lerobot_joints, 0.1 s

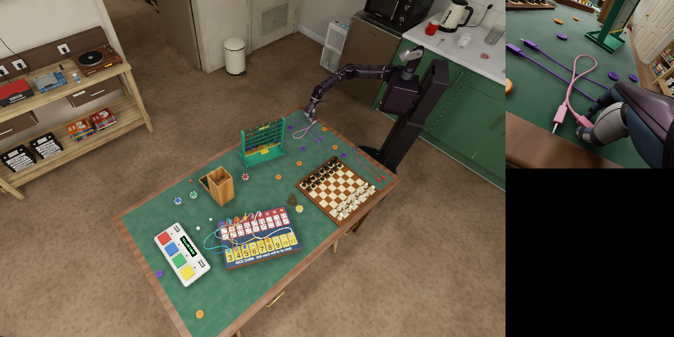R joints 79 7 -99 63 102 -39 -3, 542 138 12, -22 15 -96, 57 82 0, 7, tips 14 25 105, 13 52 105, 6 37 55, -8 36 49, -18 34 45. Torso joints 547. Base. Camera 408 1688 1472, 20 -55 -81, -94 -35 0
{"j1.pos": 79.4, "j2.pos": 7.1, "j3.pos": -99.0, "j4.pos": 63.1, "j5.pos": 102.5, "j6.pos": -39.1, "j7.pos": -2.8, "grip.pos": 9, "thumb_x.pos": 13.6, "thumb_y.pos": 24.8, "thumb_z.pos": 104.5, "index_x.pos": 12.9, "index_y.pos": 51.7, "index_z.pos": 105.5, "middle_x.pos": 5.5, "middle_y.pos": 37.0, "middle_z.pos": 55.2, "ring_x.pos": -8.0, "ring_y.pos": 35.6, "ring_z.pos": 49.4, "little_x.pos": -18.4, "little_y.pos": 34.4, "little_z.pos": 44.9, "t1.pos": 547.0, "forward.pos": 0.0, "left.pos": 0.0, "turn_left.pos": 0.0}

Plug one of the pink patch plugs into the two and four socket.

{"j1.pos": 79.3, "j2.pos": 7.1, "j3.pos": -99.2, "j4.pos": 63.2, "j5.pos": 102.4, "j6.pos": -39.0, "j7.pos": -2.6, "grip.pos": 17, "thumb_x.pos": 12.9, "thumb_y.pos": 20.3, "thumb_z.pos": 104.8, "index_x.pos": 12.9, "index_y.pos": 58.6, "index_z.pos": 105.5, "middle_x.pos": 5.5, "middle_y.pos": 35.0, "middle_z.pos": 59.2, "ring_x.pos": -8.0, "ring_y.pos": 34.6, "ring_z.pos": 53.2, "little_x.pos": -18.4, "little_y.pos": 33.4, "little_z.pos": 47.7, "t1.pos": 546.9, "forward.pos": 0.0, "left.pos": 0.0, "turn_left.pos": 0.0}
